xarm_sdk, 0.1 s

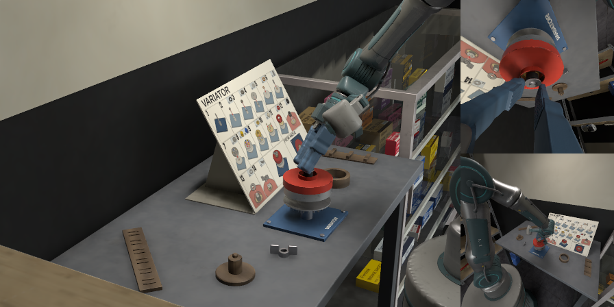R 431 66 143, 15 59 -79, -83 51 23, 24. Base. Camera -420 1112 719, 67 -64 -38, -70 -72 -1
arm.set_servo_cartesian([431.0, 65.8, 142.9, 163.9, 34.6, -131.0])
arm.set_gripper_position(225)
base.move(0.0, 0.0, 0.0)

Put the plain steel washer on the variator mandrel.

arm.set_servo_cartesian([431.2, 65.0, 142.8, 163.9, 34.6, -131.0])
arm.set_gripper_position(366)
base.move(-0.2, 0.0, 0.0)
